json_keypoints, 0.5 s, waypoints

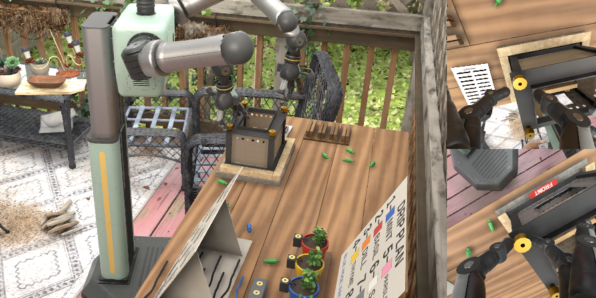R 354 -87 197, 11 10 -99, 61 78 15, 22, tips 0 -20 144, 23 85 143, 0 20 147, -23 85 143. L 567 89 231, -11 -10 -99, -46 -87 14, 34, tips 0 27 145, 23 -103 129, 0 -25 146, -23 -103 129. Base. Camera 383 -1986 1113, -2 88 -47, 100 3 2
{"right": {"points": [340.4, -99.3, 315.4, 341.3, -103.9, 193.6, 367.1, -71.0, 199.9], "thumb": [0.0, -20.0, 143.8], "index": [23.0, 84.9, 142.7], "middle": [0.0, 19.9, 147.0], "ring": [-23.0, 84.8, 142.7]}, "left": {"points": [580.8, 100.3, 349.8, 554.6, 65.2, 234.9, 579.5, 112.0, 227.4], "thumb": [0.0, 26.7, 144.6], "index": [23.0, -102.8, 129.0], "middle": [0.0, -24.6, 146.1], "ring": [-23.0, -102.8, 128.9]}, "base": [0.0, 0.0, 0.000]}

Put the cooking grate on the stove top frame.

{"right": {"points": [353.7, -114.9, 344.4, 349.2, -125.8, 222.0, 382.8, -84.0, 229.0], "thumb": [0.0, -26.9, 144.9], "index": [23.0, 97.3, 133.7], "middle": [0.0, 26.0, 146.5], "ring": [-23.0, 97.2, 133.7]}, "left": {"points": [581.8, 100.2, 355.2, 555.3, 64.8, 240.3, 580.6, 112.5, 232.7], "thumb": [0.0, 26.8, 144.4], "index": [23.0, -102.6, 129.2], "middle": [0.0, -25.4, 146.3], "ring": [-23.0, -102.3, 129.4]}, "base": [0.2, -0.1, 0.000]}
